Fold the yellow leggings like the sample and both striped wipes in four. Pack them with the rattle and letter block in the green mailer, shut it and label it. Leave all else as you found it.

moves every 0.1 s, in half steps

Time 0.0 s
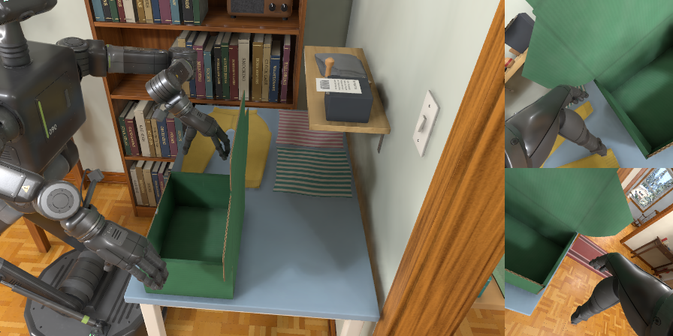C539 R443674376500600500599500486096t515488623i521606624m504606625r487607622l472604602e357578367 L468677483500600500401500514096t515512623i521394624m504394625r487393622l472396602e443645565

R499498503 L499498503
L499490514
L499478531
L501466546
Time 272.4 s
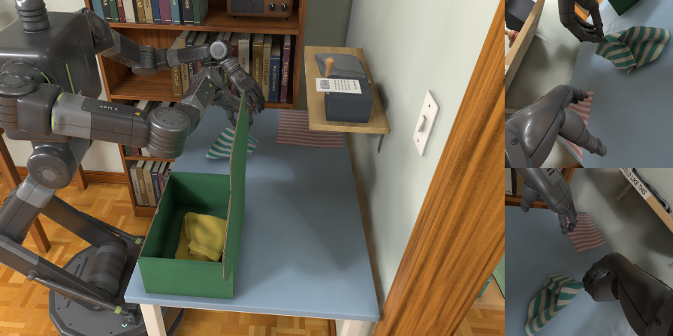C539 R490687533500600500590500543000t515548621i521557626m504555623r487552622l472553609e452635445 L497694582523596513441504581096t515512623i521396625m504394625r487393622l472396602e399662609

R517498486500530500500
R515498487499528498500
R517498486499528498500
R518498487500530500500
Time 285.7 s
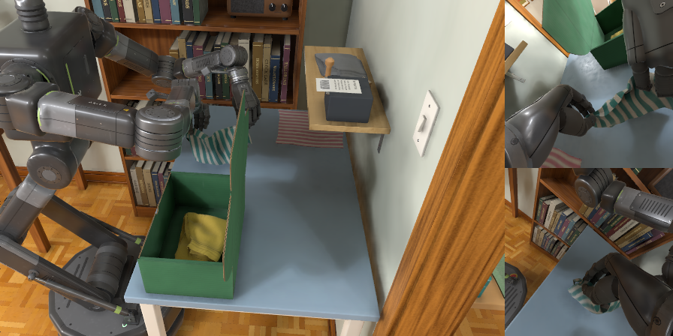C539 R453684522500600500504500600000t516541623i521556625m504556625r488552622l472554609e453620422 L493684533500600500461500592000t517458623i521442625m504444625r488448622l472445609e423664588

R496496498502500499500
R492496498 L494498494500504500500
R482498497500498500500e501494497 L490498483500512500500
R473498497e501494502 L485496474500520500500
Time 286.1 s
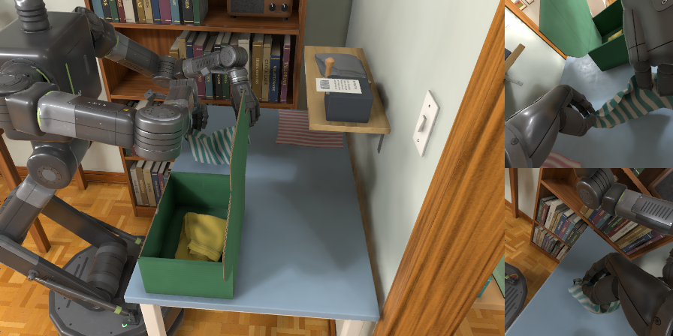C539 R451684522500600500503500600000t516541623i521556625m504556625r488552622l472554609e453620422 L492684531500600500465500594000t517458623i521442625m504444625r488448622l472445609e423664588

R470498496500498500500e501494502 L486496471502524499500
R470498496500498500500 L484496472502524499500
R470498496500496500500 L484498472500522500500
R470498496 L484498472500522500500
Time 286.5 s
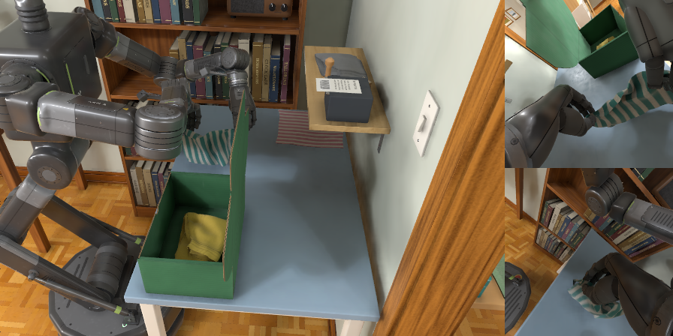C539 R446684522500600500502500600000t516541623i521556625m504556625r488552622l472554609e453619422 L490684526501600500479500598000t517458623i521442625m504444625r488448622l472445609e425664585

R468498497 L483498470500524500500
R471498498500498500500 L485498474500520500500
R476500498 L486500480500516500500
R478502499 L488502486500512500500
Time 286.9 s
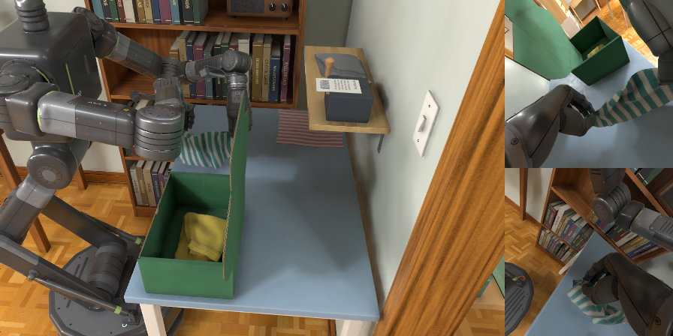C539 R441684522500600500501500600000t516541623i521556625m504556625r488552622l472554609e453620422 L487684522500600500492500600000t517458623i521442625m504444625r488448622l472445609e427663583

R478504499 L489502488500510500500
R478502499m500498499 L489502488500510500500
R478502499 L489502488500510500500
R480502498 L487502489500510500500
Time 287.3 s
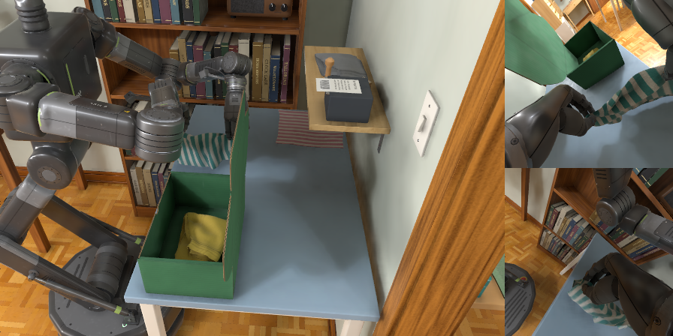C539 R437685522500600500501500600000t516541623i521556625m504556625r488552622l472554609e453621422 L485685519500600500500500600000t517458623i521442625m504444625r488448622l472445609e428664582

R480504498 L487502489500510500500
R483502498 L490502490500508500500
L494500494
hold
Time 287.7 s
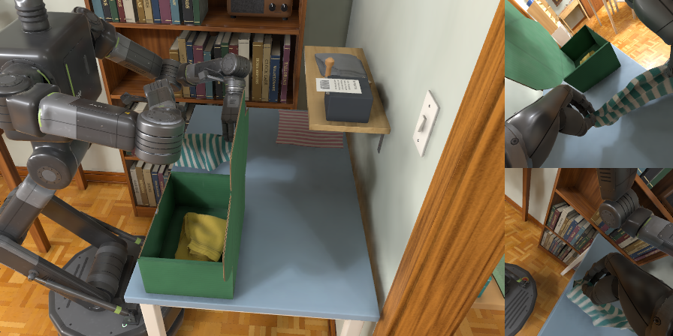C539 R434685521500600500501500600000t516541623i521556625m504556625r488552622l472554609e453622422 L483686518500600500505500600000t517458623i521442625m504444625r488448622l472445609e428664581

hold
hold
hold
hold
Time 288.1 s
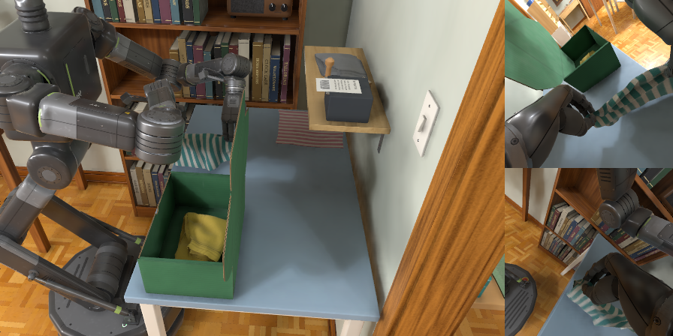C539 R434685521500600500501500600000t516541623i521556625m504556625r488552622l472554609e453622422 L484686518500600500505500600000t517458623i521442625m504444625r488448622l472445609e428664581

hold
hold
hold
R496500493 L498500492
R495502487 L498502488500502500500
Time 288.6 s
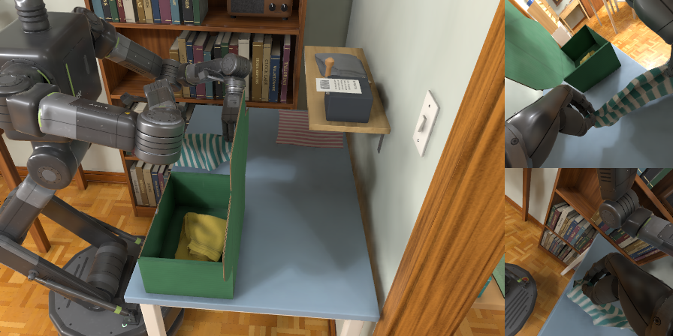C539 R434686521500600500500500600000t516541623i521556625m504556625r488552622l472554609e453622422 L483686517500600500505500600000t517458623i521442625m504444625r488448622l472445609e428664581

R493502483500502500500 L497502483
R493502483 L497500483
R493502483500502500500 L497502483
R495504487500502500500 L497504486500502500500
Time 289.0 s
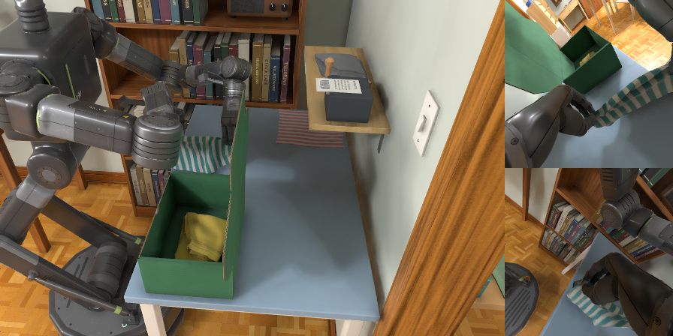C539 R433686518500600500502500600000t516541623i521556625m504556625r488552622l472554609e452623419 L483687514500600500506500600000t517458623i521442625m504444625r488448622l472445609e428664579

R496510498497502499500 L498510497497502499500
R497516511496500500500 L500516509495502499500
R499520519493500500500 L502520520493500500500
R500520521493500500500 L500518521493500500500
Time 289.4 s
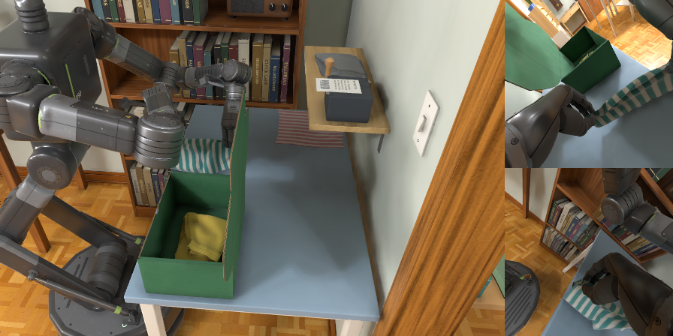C539 R433690520500600496502504600000t516541623i521556625m504556625r488552622l472554609e452625422 L484690516501600496507504600000t517458623i521442625m504444625r488448622l472445609e427666579

R499520519493500500500 L500518521494500501500
R499520519494500501500 L499520519494500501500
R500520521494500501500 L502520520493500500500
R500520523493500500500e504502539 L501520522493500500500
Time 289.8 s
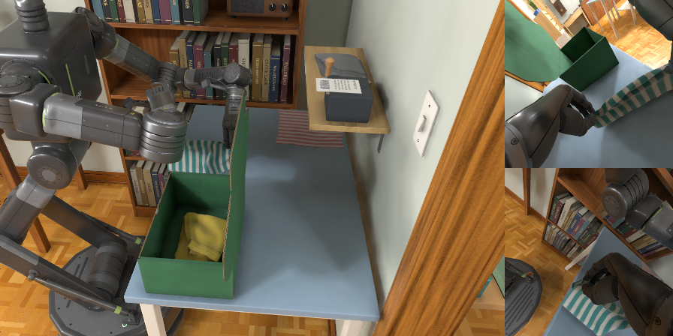C539 R433694524499600492502508600000t516541623i521556625m504556625r488552622l472554609e453627429 L484695520500600492507508599000t517458623i521442625m504444625r488448622l472445609e424667582

R500520525495500499500e503502542 L501520527491500500500
R500520525495500499500 L501520527491500500500
R500520525493500500500 L500520525491500500500
R500518523493500500500 L502518524491500500500
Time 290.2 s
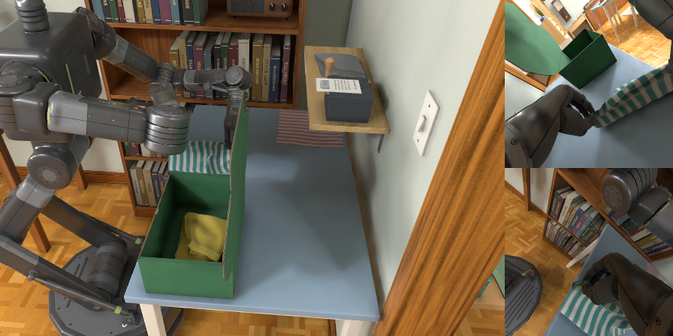C539 R434699529500599487502513599000t516541623i521556625m504556625r488552622l472554609e454627437 L484699525500599485507515599000t517458623i521442625m504444625r488448622l472445609e421669584

R500520523493500500500 L502520524491500500500
R500520525493500500500 L502522524491500500500
R500520525 L500520525491500500500
R500520525496500500500e491524533 L500518525491500500500
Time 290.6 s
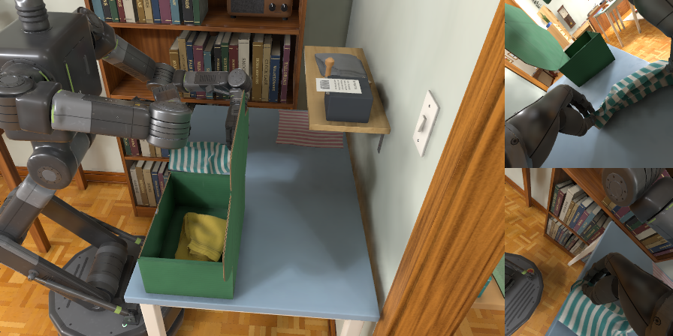C539 R434703534499598482502518598000t516541623i521556625m504556625r488552622l472554609e453629444 L485704530499598479507521598000t517458623i521442625m504444625r488448622l472445609e418670585

R500518523493500500500e490530531 L500518523491500500500
R500514523491500500500e489528534 L501516522491500500500
R500514521491500500500e488526532 L501516522489500501500
R501514522493500500500e487524533 L502512524488500500500
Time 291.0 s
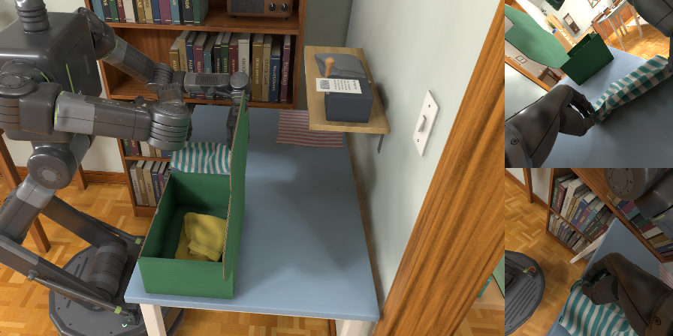C539 R435707539499597476502524597000t516541623i521556625m504556625r488552622l472554609e451635451 L485707535498596472506528596000t517458623i521442625m504443625r488448622l472445609e417671586

R500514523493500500500e486524536 L501514522488500500500
R500516523490500499500e484522537 L501514522490500499500
R499516522490500499500e482522538 L501514522489500501500
R499514522493500500500e483522535 L501514522489500501500
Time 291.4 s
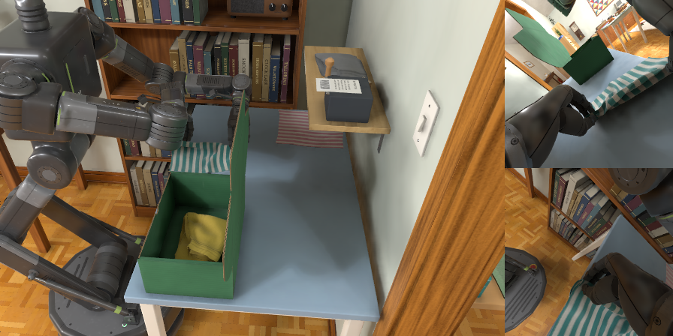C539 R435710543499596471502529596000t516541623i521556625m504556625r488552622l472554609e448639458 L486710539499594466506534594000t517458623i521442625m504443625r488448622l472445609e416671587

R499510519493500500500e485520530 L499512519491500500500
R500506516e484520525 L500508516493500500500
R499504514496500500500e483518523 L499504514493500500500
R499506514496500500500e483518523 L501506513494500501500
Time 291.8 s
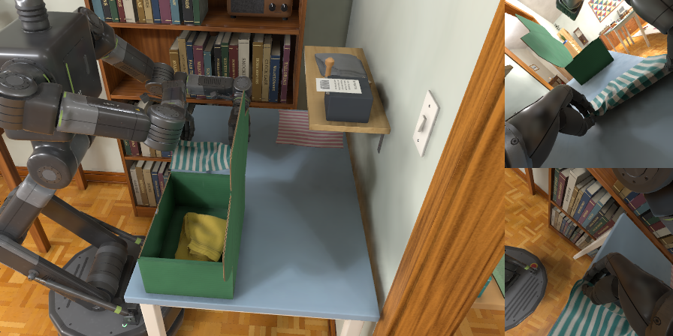C539 R435711546499594467502533594000t516541623i521556625m504556625r488552622l472554609e445643463 L486712543498592460506540591000t517458623i521442625m504443625r488448622l472445609e417670586

R499506514496500500500e484518525 L501506513494500501500
R498506513495500499500e485516522 L501504513496500500500
R498502508 L500502507497500499500
hold
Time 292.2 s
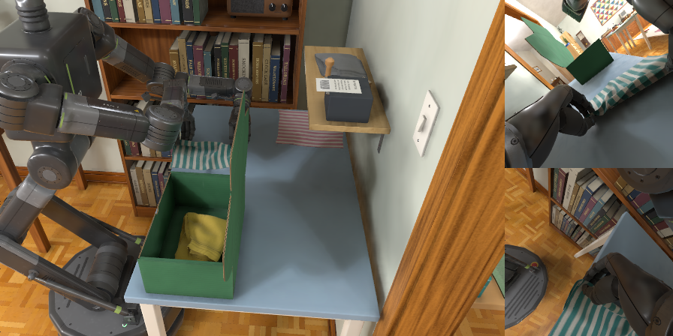C539 R435713549499593464502536593000t516541623i521556625m504556625r488552622l472554609e442646467 L486714545498590456506544590000t517458623i521442625m504443625r488448622l472445609e417670586

hold
L499496498
hold
hold
R493498500 L494498501
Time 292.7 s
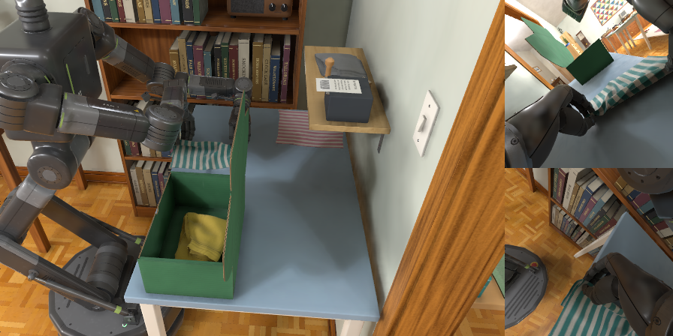C539 R435713549499593464502536593000t516541623i521556625m504556625r488552622l472554609e442646467 L486713545498590457506544590000t517458623i521442625m504443625r488448622l472445609e417670586

R487500501e490514503 L487498501
R480500502e488520502 L482500501
R480500502e486522503 L480500502
R481500504e488520502 L481500504
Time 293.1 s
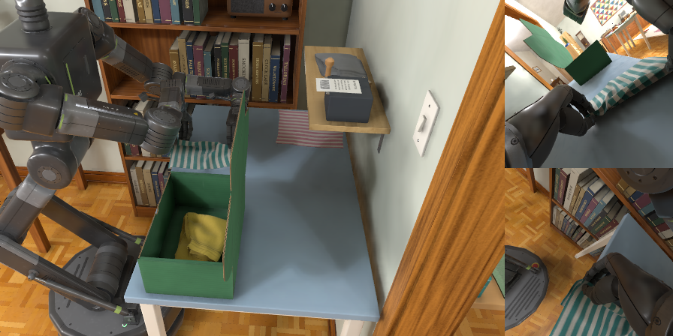C539 R433713549499593464502536593000t516541623i521556625m504556625r488552622l472554609e440649467 L483714546498590457506543590000t517458623i521442625m504443625r488448622l472445609e415671588

R481500504e486518503 L483498503
R482500501e486518503 L482500501
R482498501e488518502 L482500501
R487500501t500504499i500498499m500501500r499504500l500503501 L487500501t499497499i500503499m500499499r500497500l500497501
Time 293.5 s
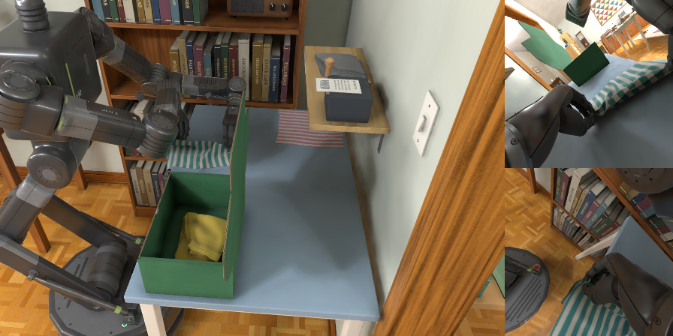C539 R430714550499593464502536593000t516541623i521556625m504556625r488552622l472554609e438653467 L480714546498590457506543590000t517458623i521442625m504443625r488448622l472445609e411672589

Rt499492501i500507500m500508500r499512500l498511501 Lt498509501i500495500m500492500r499488500l499490501
Rt499483502i500514501m500514501r500516500l500516500 Lt498519502i500488500m500486500r500484500l500486500
Rt499482502i500514501m500513501r501511499l500512500 Lt498520502i500487500m500487501r500489499l500486499
Ri500509500r500510500l501509499 Lt500513501r500490500l500490499
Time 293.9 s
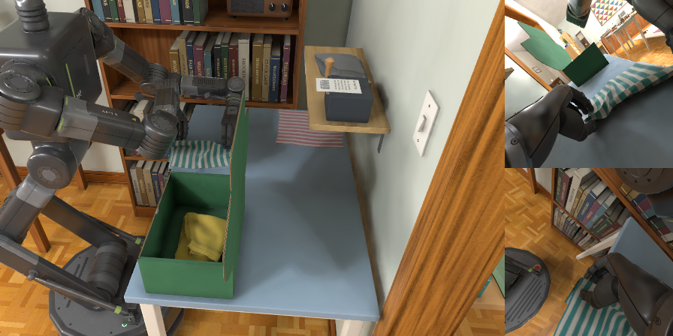C539 R429714550499593464502536593026t515527625i521568626m504569626r488567622l472569610e437653468 L480714547498590456506544590025t515471624i521432625m504431625r487433622l472432610e411673590

Rr500506500l501505499 Lt500508500r500494500l500494500
Lt500507500
Lt500507501
Lt500508501
hold
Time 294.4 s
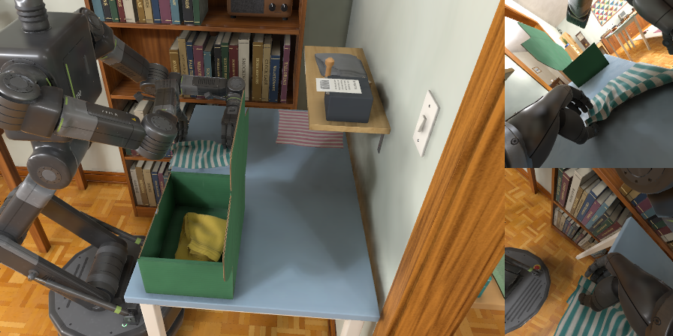C539 R429714550499593464502536593034t515522625i521572625m504572626r488573622l472574609e437653468 L480714546498590456506544590033t515476624i521428625m504428626r487427622l472426610e411673590

Lt499508501
Lt499508501
Lt499509501
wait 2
Lt499509501
Lt499509502
R499496498 Lt499510502
R499490503 L499498505
R500484507e492504507 L499494510
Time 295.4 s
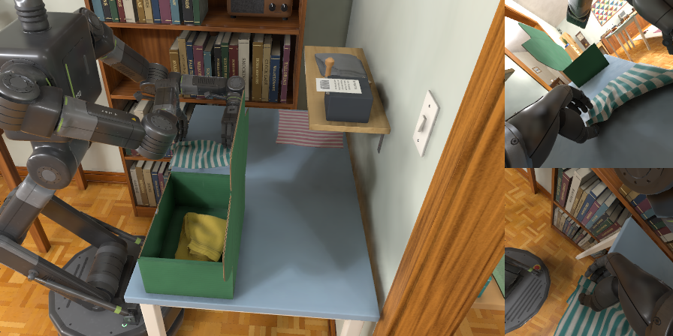C539 R429713551499593464502536593034t515522625i521572625m504572626r488573622l472574609e437653468 L480713547498590457506543590036t515479625i521428625m504428626r487427622l472426610e411672590

R499478510 L501488513
R497478511 L501484513t500507500
R499476510 L501482513t500503499
R498476508 L501480511t501495499
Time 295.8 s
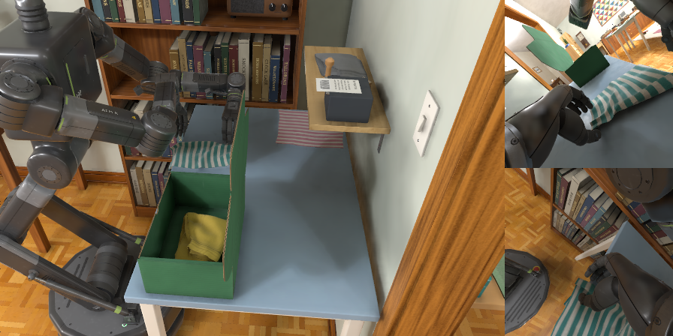C539 R429709553499593464502536593034t515522625i521572625m504572626r488573622l472574609e437653470 L480710550498590457506543590043t514486625i521428625m504428626r487427622l472426610e411671591

R497474495509504500500 L501474502507500500500t501492499
R493472476520508498500 L500468493518500499500
R494470462526510497500 L501466486526500497500
R494468457526512497500 L501464486529500498500
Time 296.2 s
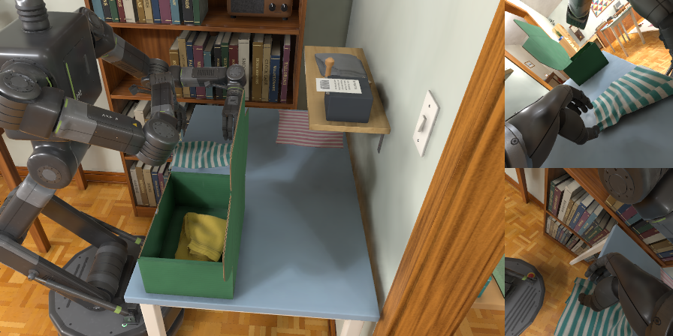C539 R428704550499597474506526596034t515522625i521572625m504572626r488573622l472574609e439654462 L481706550498594466506534594036t515479624i521428625m504428626r487427622l472426610e411669594

R493468460527512499500 L501464486527500499500
R492470461527510499500 L502464487524500498500
R492472461526510497500 L501466486526500497500
R493472460526510497500 L502466487527500499500
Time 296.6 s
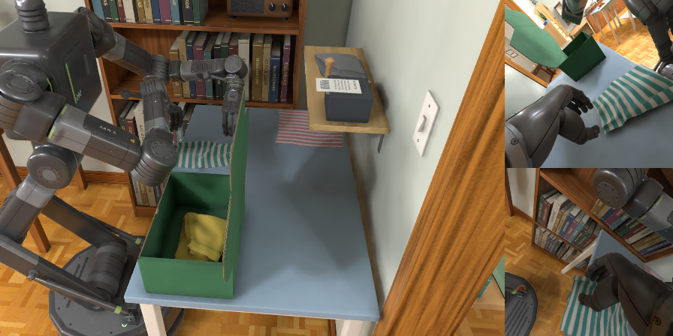C539 R427699543499600492514508599034t515522625i521572625m504572626r488573622l472574609e440658447 L481699548500599483507517598036t515479624i521428625m504428626r487427622l472426610e413666596

R495478471518508499500 L500476491518500499500
hold
hold
L497498499500500500500
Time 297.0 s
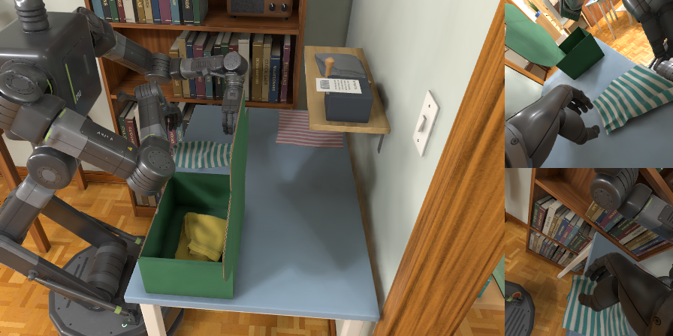C539 R426696540500600500518500598034t515522625i521572625m504572626r488573622l472574609e439660440 L481697547500600491507509599036t515479624i521428625m504428626r487427622l472426610e415665596

hold
R498498497
hold
hold
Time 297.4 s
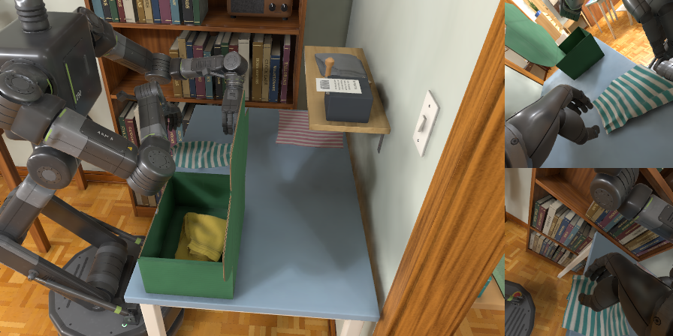C539 R426696540500600500518500598034t515522625i521572625m504572626r488573622l472574609e439660440 L481697547500600491507509599036t515479624i521428625m504428626r487427622l472426610e415665596

Re514480501 L499498498
Re529458502
Re536442502
Re535438505
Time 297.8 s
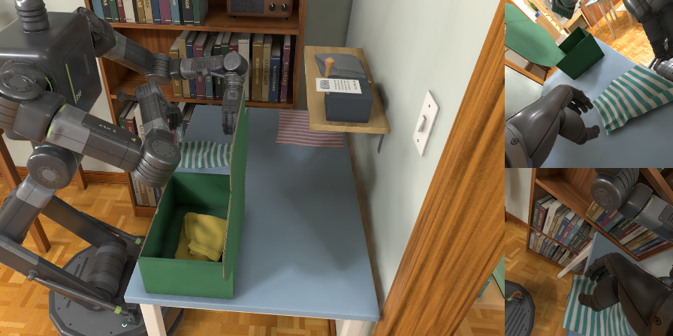C539 R426696540500600500518500598034t515522625i521572625m504572626r488573622l472574609e444654440 L481697547500600491507509599036t515479624i521428625m504428626r487427622l472426610e415665596

Re529444506
hold
hold
hold
R498498497500502500500t500501499i500499500m500499499r500498500l500499500 L498498497t500501500i500499500m500499500r500499500l501499500
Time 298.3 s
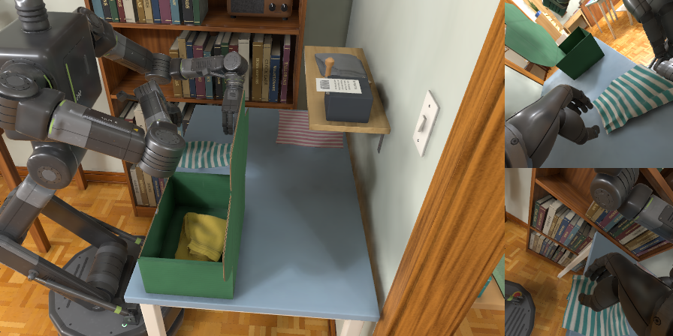C539 R426696540500600500518500598034t515522625i521572625m504572626r488573622l472574609e447646441 L481697547500600491507509599036t515479624i521428625m504428626r487427622l472426610e415665596

R506498490502510499500t500495499i500504500m500505499r500504500l500505500 L494506490503500501500t500506500i500493500m500493500r500494500l501493500
R511498482502518499500t500492500i500508500m500508500r500508500l500506500 L491516480504500500500t500509500i500491500m500491500r500491500l500492500
R515498478500522500500l500506500 L488522475506500499500l500493500
R515498478500524500500l500504500 L488524475506502499500
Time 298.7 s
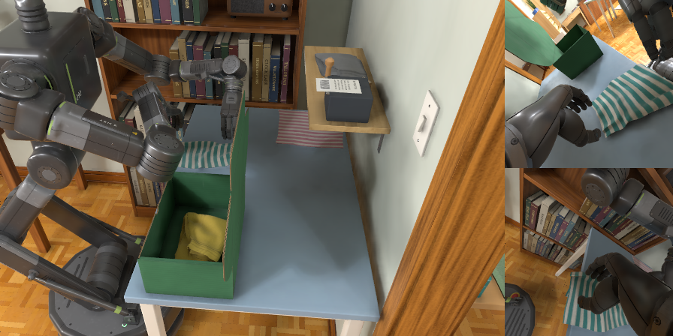C539 R428696538500600500525500597045t515517624i521577625m504577625r488578622l472579609e447648438 L481699545500600493507507600050t515485624i521421625m504421626r487420622l472419610e414666595

R515498478500524500500r500501500e498504488 L488524475506502499500
R515498478500524500500 L489522476506502499500
R517498477499524498500 L488522475
R515498478500524500500 L489524476504500500500
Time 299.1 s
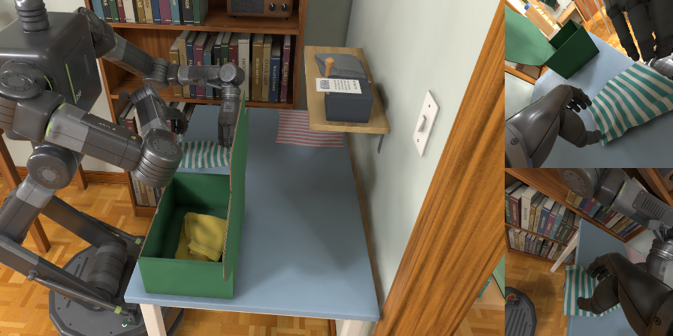C539 R432696534500600500543500590050t515515625i521579625m504579625r488580622l472582609e446650435 L478705540501600497508502600054t515488624i521419625m504419626r487418622l473416610e414668593

R515498478500524500500 L490524483504500500500
R515498478500524500500 L495522491
R517500477500524500500 L497524495
R516500479500524500500 L497524495
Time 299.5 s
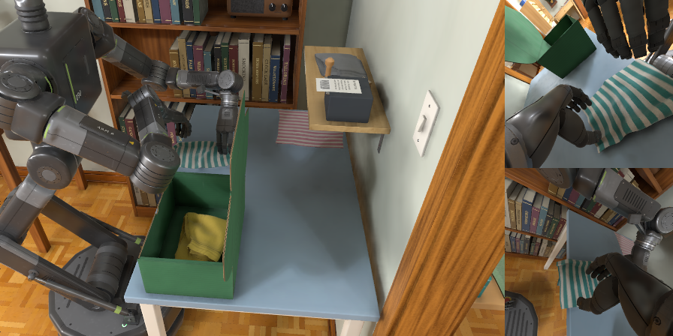C539 R435696529500600500557500582050t515515625i521579625m504579625r488580622l472582609e444652433 L477710538501600499508501600054t515488624i521419625m504419626r487418622l473416610e413670591

R516498479499524498500 L495524496
R513496479499522498500 L496522498
R509498483500514500500 L497514499
hold
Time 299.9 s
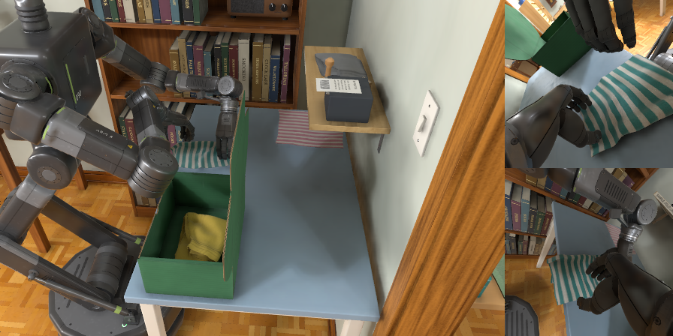C539 R438696526500600500568500573050t515515625i521579625m504579625r488580622l472582609e443654431 L477715538501600499508501600054t515488624i521419625m504419626r487418622l473416610e412671591

hold
hold
hold
L499500498
L499502498
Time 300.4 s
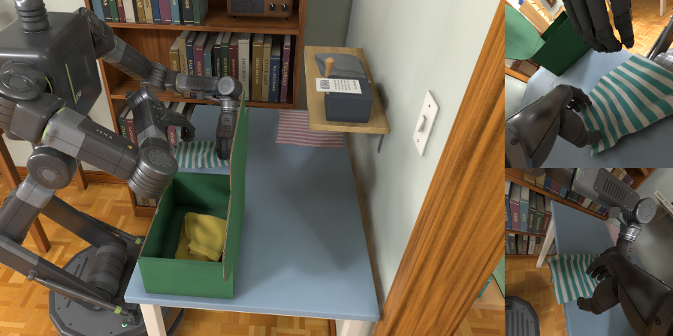C539 R438696526500600500568500573050t515515625i521579625m504579625r488580622l472582609e443654431 L477715538501600499508501600054t515488624i521419625m504419626r487418622l473416610e412671591

L498504497
L498504497
L499504498
L499504498
